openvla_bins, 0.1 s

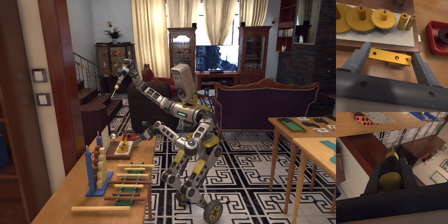R -362 -209 1806, -27 83 -49, 48 -32 -81, 29. L -223 208 1777, -80 53 28, 14 -30 95, 77. Base. Camera 1553, -2 -96 -29

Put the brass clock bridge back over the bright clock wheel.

128 128 128 128 128 128 44 113 117 128 128 122 126 155 128 128 128
